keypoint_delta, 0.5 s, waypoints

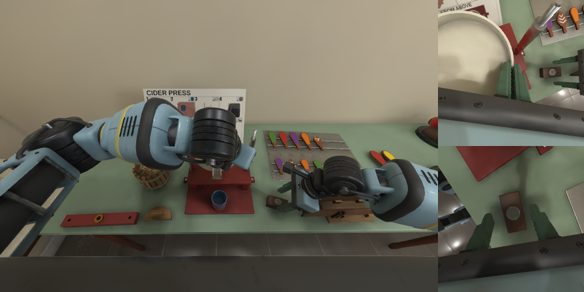R 213 491 199, -34 93 11, 31 0 95, 58. L 51 337 261, 29 84 46, 85 0 -53, 3. Base. Head 0 48. Camera 550, 0 74 67, 100 0 0

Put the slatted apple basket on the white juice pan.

R500500500 L500580500496500502504500498 B500500500
